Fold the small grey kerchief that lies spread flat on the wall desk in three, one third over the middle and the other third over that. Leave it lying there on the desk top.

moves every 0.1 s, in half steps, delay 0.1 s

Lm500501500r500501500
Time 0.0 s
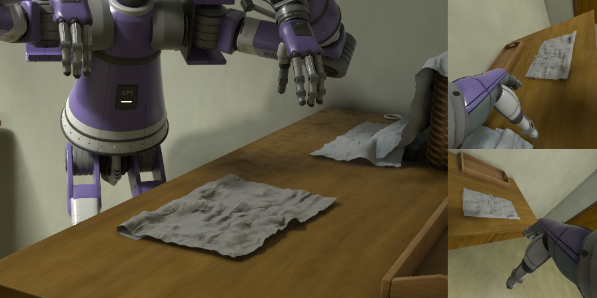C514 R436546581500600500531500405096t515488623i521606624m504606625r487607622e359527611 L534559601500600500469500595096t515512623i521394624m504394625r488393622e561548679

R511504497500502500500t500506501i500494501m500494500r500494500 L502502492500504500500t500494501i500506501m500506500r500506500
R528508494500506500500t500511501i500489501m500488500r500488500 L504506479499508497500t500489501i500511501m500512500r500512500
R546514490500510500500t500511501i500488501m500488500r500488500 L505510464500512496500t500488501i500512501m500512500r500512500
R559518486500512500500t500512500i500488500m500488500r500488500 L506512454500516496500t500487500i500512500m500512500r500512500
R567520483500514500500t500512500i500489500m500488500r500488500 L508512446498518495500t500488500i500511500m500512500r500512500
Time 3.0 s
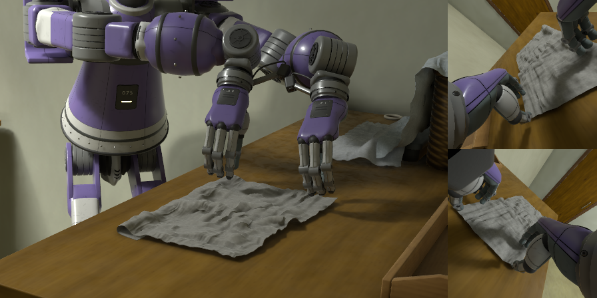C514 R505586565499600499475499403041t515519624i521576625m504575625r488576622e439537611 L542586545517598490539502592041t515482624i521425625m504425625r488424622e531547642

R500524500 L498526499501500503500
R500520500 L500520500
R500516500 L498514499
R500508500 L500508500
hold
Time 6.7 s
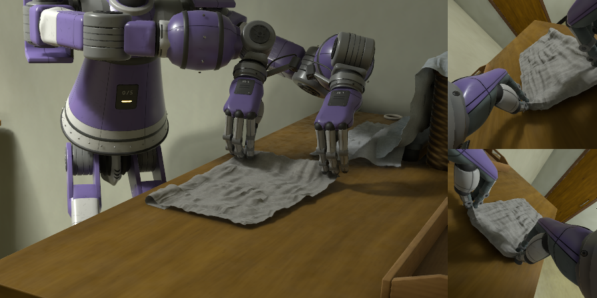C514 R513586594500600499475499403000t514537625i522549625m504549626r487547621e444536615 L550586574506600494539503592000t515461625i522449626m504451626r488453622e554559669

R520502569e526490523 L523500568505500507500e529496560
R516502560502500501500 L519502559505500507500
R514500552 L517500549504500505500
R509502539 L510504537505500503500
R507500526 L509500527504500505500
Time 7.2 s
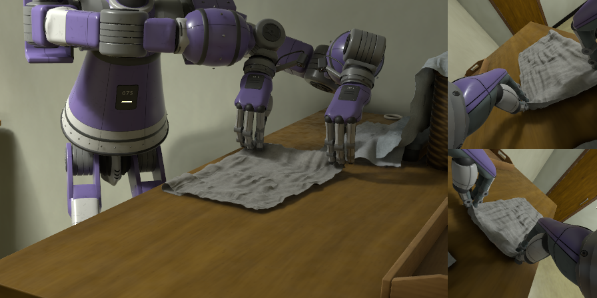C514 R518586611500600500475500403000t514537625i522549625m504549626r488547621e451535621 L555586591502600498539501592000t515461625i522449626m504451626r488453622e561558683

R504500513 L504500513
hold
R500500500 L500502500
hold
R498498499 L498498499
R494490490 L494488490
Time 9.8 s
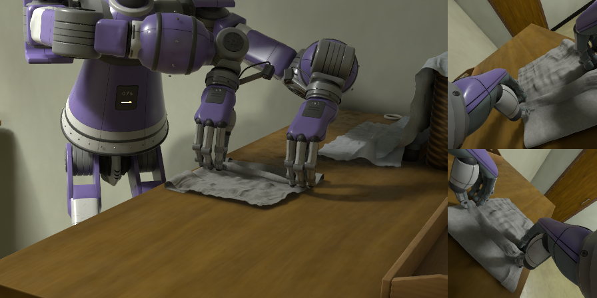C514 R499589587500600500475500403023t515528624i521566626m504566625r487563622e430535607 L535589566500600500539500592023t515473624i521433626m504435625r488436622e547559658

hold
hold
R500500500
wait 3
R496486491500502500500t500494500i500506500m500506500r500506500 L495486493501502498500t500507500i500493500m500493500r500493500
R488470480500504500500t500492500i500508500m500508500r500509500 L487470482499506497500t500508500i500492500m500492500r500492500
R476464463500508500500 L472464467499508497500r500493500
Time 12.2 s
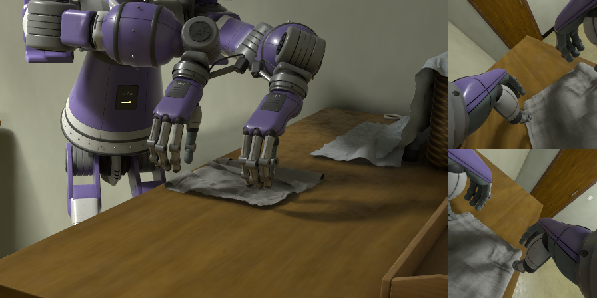C514 R483583562500600501461501408041t515519624i521575625m504575625r487576622e419531603 L518583543503600498550500587041t515481624i521425625m504425625r488425621e520544636

R499530502 L500528500502502501500
R500530500 L501528498
R500526500 L500526500
R500520500 L500520500
R502514501t500503500i500498500m500497500r500497500 L502516501t500497500i500502500m500502500r500503500
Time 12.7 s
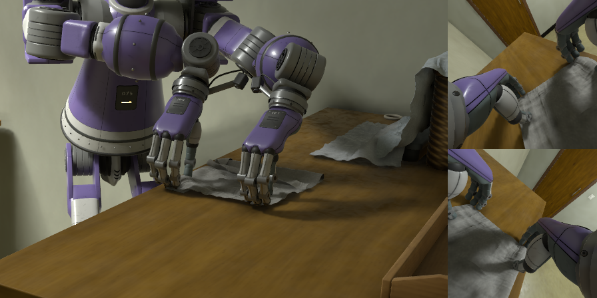C514 R483591562500600501461501408041t515519624i521575625m504575625r487576622e420535603 L518590544503600499551500586041t515481624i521425625m504425625r488425621e519546636

R501506503t500505500i500496500m500495500r500495500 L501506503502500501500t500495500i500504500m500504500r500505500
R502506505t500505500i500496500r500495500 L503504504m500504500
R502506505t500505500i500496500m500495500r500495500 L504504505t500496500i500504500m500504500r500505500
R502506505t500504500i500496500m500495500r500495500 L504504505t500497500m500504500r500505500
R503504506t500504500i500496500r500495500 L505504507t500497500i500504500m500504500r500505500
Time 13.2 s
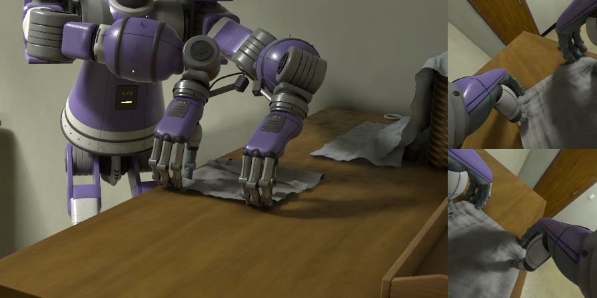C514 R484591563501600501461501408031t515524624i521570625m504569625r487570622e420536603 L518591544502600499551500586032t515476624i521429625m504430625r488431621e519547636

R503504506t500504500i500496500m500496500r500495500 L503504506t500497500m500504500r500505500
R503506506t500504500i500496500m500496500r500495500 L505504507t500497500i500504500m500504500r500505500
R502506505t500504500i500496500m500496500r500495500 Lt500497500i500504500m500504500r500505500
R502506505t500504500i500496500m500496500r500495500 L504504505t500497500m500504500r500505500
R503506506t500504500i500496500m500496500r500495500 L503504506t500497500i500504500m500504500r500505500
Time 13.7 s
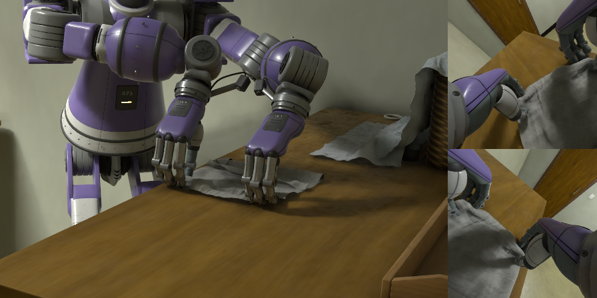C514 R484591565501600501461501408019t515530624i521564625m504563625r487562622e420536603 L519591546502600499551500586022t515472624i521433625m504436625r488439622e523549638

R503506508t500504500i500496500m500496500r500494500 L505504507t500497500i500504500m500504500r500505500
R503506508t500504500i500496500m500496500r500494500 L506504505t500497500i500504500m500504500r500505500
R502506505t500503500i500496500m500496500r500494500 L506506505t500497500i500505500m500504500r500505500
R502506505t500503500i500496500m500496500r500494500 L503506506t500497500i500505500m500504500r500505500
R502506505t500503500i500496500m500496500r500494500 L503506506t500496500i500505500m500505500r500505500
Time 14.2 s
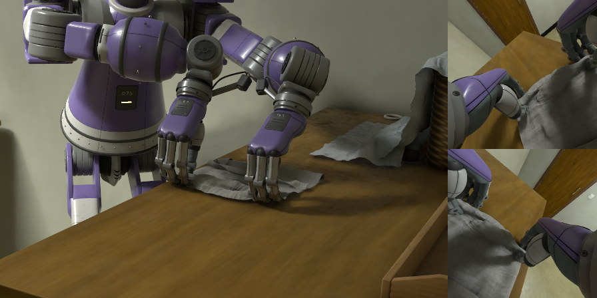C514 R485591566501600500461501408006t515536624i521558625m504557625r487553622e421536603 L520591547502600499551500586013t515467624i521437626m504442625r488446622e525551639

R503504504t500503500i500496500m500496500r500495500 L504504505i500506499m500505500r500505500
R503496504t499503500i500496500m500495500 L505496503t500496500i500506499m500505500r500505500
R502486505t499504500i500495500m500495500 L505486503t500496500i500506500m500505500e508486506
R503476508t500505500i500494500m500494500 L506474505t500496500m500505500e513484509
R502472510t500506500i500494499m501494499 L507472508t500496500i500504500m500505500
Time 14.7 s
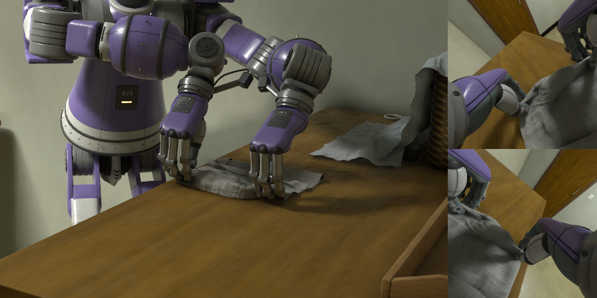C514 R486589567500600501461501408001t515537625i521554626m503552626r487547622e421535603 L521589548502600499551499586000t515462624i521444626m504449625r488453622e527551640

R502476513t500505499i500496499m501497499 L508476511t500495500i500506499
R503480511t500512497i500494498m501495498 L507480508t500494500i500507499
R503488506t501517495i499492497m501493497 L506488505t500497500
Rt501518494i499491496 Lt500495499i500504499
R500500500 Lt500490497i499505498m500504498
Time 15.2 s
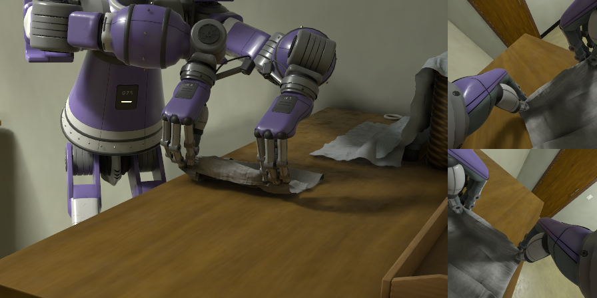C514 R486584570500600501461501408000t516538626i521551626m504552627r487547622e421532604 L522584550502600499551499586000t515463626i521448626m504451627r488453622e530549642

Rm500493496 Lt501485495i499507497m501505497
Lt501482494i499508497m501506497
hold
hold
R503494506 L505494507
R510482519 L513482518
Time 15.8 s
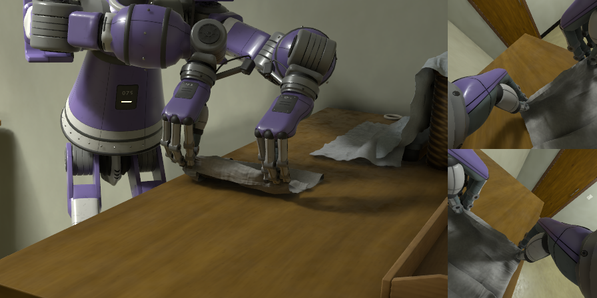C514 R486584570500600501461501408000t516539625i522552626m504549626r487547622e421532604 L522584550502600499551499586000t515462626i521449626m504452626r488453622e530549642

R518476534 L522476532
R524478544499498502500 L529478544
R528488551e529482513 L534490552
R530500554 L538500556501500503500
R530512556 L539512554
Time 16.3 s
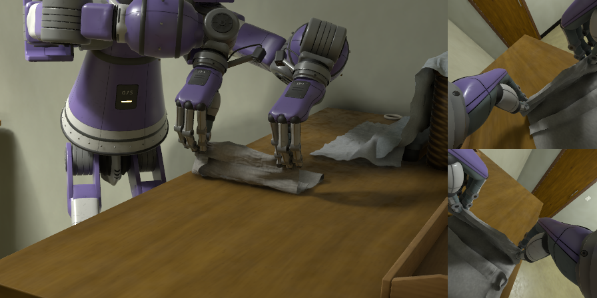C514 R492580580500600500462500408000t516539625i522552626m504549626r487547622e426529606 L529580560502600499551500586000t515462626i521449626m504452626r488453622e540551649

R528522555 L539522552
R525528547 L534530547502500501500
R520532540 L531532541
R514528530 L525530531501500503500
R510524521 L518526521
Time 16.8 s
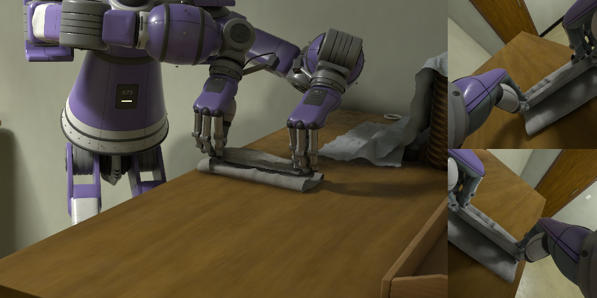C514 R499586592500600500462500408000t516539625i522553626m504549626r487547622e434531609 L537586572501600499551500586000t516462626i521449626m504452626r488453622e549557661

R506516514t500512496i499492498m500497498r500502500 L513516514t500486495i500505498m500502498r500497500
R503508511t499502498i499502499m500506499r500508500 L510508507t500497497i500494500m499493499r500492500
R503502508t499491499i499511500m500514500r499521502 L508500506t499508498i500487500m500485499r499482500
R502500505t499487499i499516500m501514500r500514500 L508498506t499512499i500485500r500485500
R502498505t499487500i499513499m501513500r501508499 L505498507t499513500i500487499m500487500r500491499
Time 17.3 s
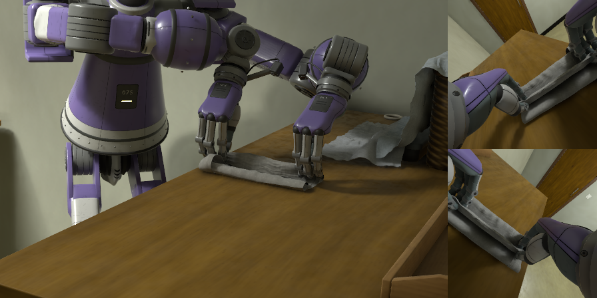C514 R501589595500600500462500408007t516536624i521558626m504558625r487560623e436533610 L540588575500600499551500586007t516464624i521442626m504442625r487442622e552560665

R503496506t499493500i500506499m500506500r501504498 L503498506t500506500i500494499r500494500
R504496505t500498500i500500499m500503500 L503498504t500502500m500496500r500496500
Ri500499500
Li500501500
L500500500
Rt500499500i500501500m500501500r500501500 Lt500502500i500499500m500498500r500498500
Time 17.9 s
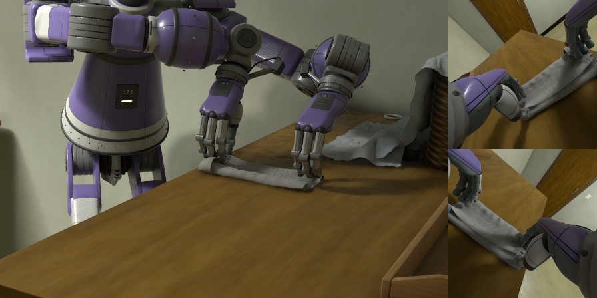C514 R502588596500600500462500408025t515527624i521567625m504567625r488567621e437533611 L541588576500600500551500586025t515473624i521433625m504433625r487433621e552559667

R497488501t500494500i500507500m500506500r500507500 L499488502t500507500i500493500m500493500r500493500
R497468501t500488500i500512500m500512500r500512500e496492498 L499470502t500513500i500487500m500488500r500487500
R495446502t500484500i500516500m500516500r500514501e492476498 L500450504t500516500i500483500m500484500r500486500
R488434505t500482500i500517500m500518500r500516500e491450500 L500438509t500518500i500482500m500482500r500484500
R478424509t500482500i500518500m500518500r500518500e479430501 L498426517t500518500i500482500m500482500r500482500e502486496
R467420512t500481500i500517500m500518500r500517499e470420502 L498422526t500518500i500483500m500482500r500481500e512462506
